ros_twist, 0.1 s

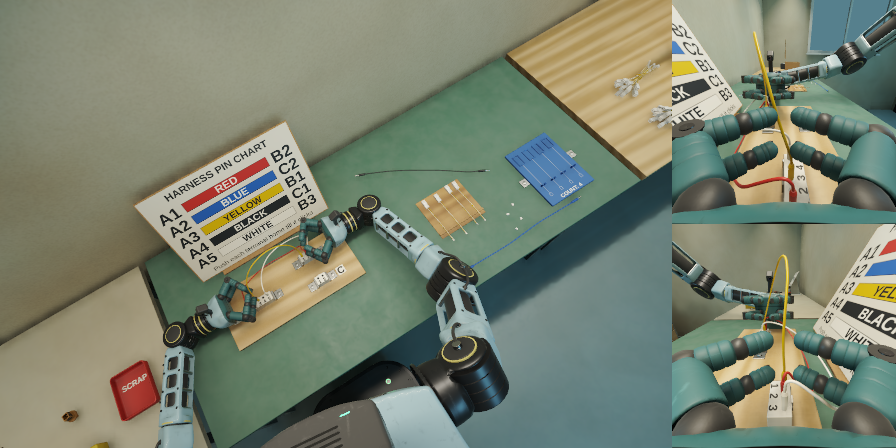R 527 -94 95, 1 100 9, 100 -1 0, 15, tips 19 -16 109, 19 16 109, -19 16 109, -19 -16 109. L 489 61 100, 0 -100 8, -100 0 0, 9, tips 19 13 109, 19 -13 109, -19 -13 109, -19 13 109. Base. Camera 126 -102 1056, 39 -10 -92, -51 -86 -12

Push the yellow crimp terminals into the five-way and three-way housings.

right_twist: {linear: {x: 0.002, y: -0.044, z: 0.039}, angular: {x: 0.00, y: 0.00, z: 0.00}}
right_gripper: {position: 0.016}
right_thumb: {thumb_x: 0.000, thumb_y: 0.000, thumb_z: 0.000}
right_index: {index_x: 0.000, index_y: 0.000, index_z: 0.000}
right_middle: {middle_x: 0.000, middle_y: 0.000, middle_z: 0.000}
right_ring: {ring_x: 0.000, ring_y: 0.000, ring_z: 0.000}
left_twist: {linear: {x: 0.078, y: -0.004, z: 0.013}, angular: {x: 0.00, y: 0.00, z: 0.00}}
left_gripper: {position: 0.009}
left_thumb: {thumb_x: 0.000, thumb_y: 0.000, thumb_z: 0.000}
left_index: {index_x: 0.000, index_y: 0.000, index_z: 0.000}
left_middle: {middle_x: 0.000, middle_y: 0.000, middle_z: 0.000}
left_ring: {ring_x: 0.000, ring_y: 0.000, ring_z: 0.000}
cmd_vel: {linear: {x: 0.000, y: 0.000}, angular: {z: 0.00}}
